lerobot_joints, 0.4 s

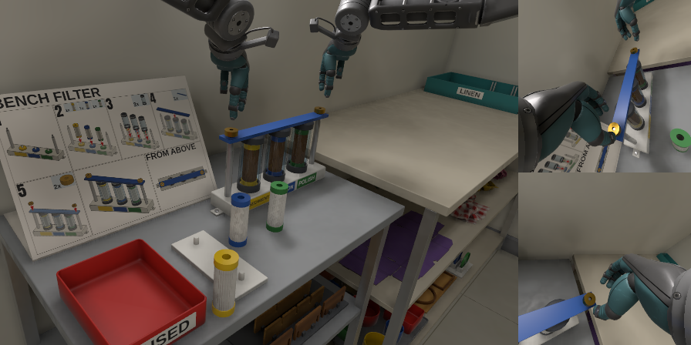R joints -42 6 -19 123 -45 -69 77, 252 -220 251, 1 0 -100, 68 -74 1, 45, tips 15 17 124, 24 76 126, 6 77 125, -10 40 66. L joints 20 54 -85 121 -1 -39 44, 254 92 245, 1 0 -100, -65 76 0, 42, tips 15 -19 124, 23 -76 125, 6 -76 125, -10 -40 66. Torso joints 713. Base. Camera -324 630 487, 61 -66 -44, -70 -71 9
{"right_j1.pos": -42.0, "right_j2.pos": 5.8, "right_j3.pos": -19.0, "right_j4.pos": 123.1, "right_j5.pos": -45.1, "right_j6.pos": -68.8, "right_j7.pos": 76.6, "right_grip.pos": 46, "right_thumb_x.pos": 15.3, "right_thumb_y.pos": 16.9, "right_thumb_z.pos": 124.1, "right_index_x.pos": 23.6, "right_index_y.pos": 76.3, "right_index_z.pos": 125.6, "right_middle_x.pos": 6.1, "right_middle_y.pos": 76.5, "right_middle_z.pos": 125.3, "right_ring_x.pos": -10.0, "right_ring_y.pos": 40.5, "right_ring_z.pos": 65.9, "left_j1.pos": 19.7, "left_j2.pos": 54.0, "left_j3.pos": -85.0, "left_j4.pos": 121.1, "left_j5.pos": -1.4, "left_j6.pos": -39.5, "left_j7.pos": 44.2, "left_grip.pos": 44, "left_thumb_x.pos": 15.3, "left_thumb_y.pos": -18.7, "left_thumb_z.pos": 124.4, "left_index_x.pos": 23.4, "left_index_y.pos": -76.3, "left_index_z.pos": 125.5, "left_middle_x.pos": 6.1, "left_middle_y.pos": -75.8, "left_middle_z.pos": 125.1, "left_ring_x.pos": -10.0, "left_ring_y.pos": -40.0, "left_ring_z.pos": 66.1, "t1.pos": 713.4, "forward.pos": 0.0, "left.pos": 0.0, "turn_left.pos": 0.0}

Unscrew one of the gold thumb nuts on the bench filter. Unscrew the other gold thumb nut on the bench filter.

{"right_j1.pos": -34.2, "right_j2.pos": 6.6, "right_j3.pos": -23.6, "right_j4.pos": 118.3, "right_j5.pos": -45.6, "right_j6.pos": -85.1, "right_j7.pos": 93.9, "right_grip.pos": 48, "right_thumb_x.pos": 15.4, "right_thumb_y.pos": 16.3, "right_thumb_z.pos": 124.6, "right_index_x.pos": 23.6, "right_index_y.pos": 76.9, "right_index_z.pos": 125.8, "right_middle_x.pos": 6.1, "right_middle_y.pos": 76.9, "right_middle_z.pos": 125.5, "right_ring_x.pos": -10.0, "right_ring_y.pos": 40.0, "right_ring_z.pos": 66.7, "left_j1.pos": 36.0, "left_j2.pos": 54.2, "left_j3.pos": -98.2, "left_j4.pos": 116.7, "left_j5.pos": 18.9, "left_j6.pos": -27.7, "left_j7.pos": 21.2, "left_grip.pos": 47, "left_thumb_x.pos": 15.2, "left_thumb_y.pos": -16.6, "left_thumb_z.pos": 124.7, "left_index_x.pos": 23.6, "left_index_y.pos": -77.6, "left_index_z.pos": 125.6, "left_middle_x.pos": 6.1, "left_middle_y.pos": -76.7, "left_middle_z.pos": 125.4, "left_ring_x.pos": -10.0, "left_ring_y.pos": -40.0, "left_ring_z.pos": 66.9, "t1.pos": 713.3, "forward.pos": 0.0, "left.pos": 0.0, "turn_left.pos": 0.0}
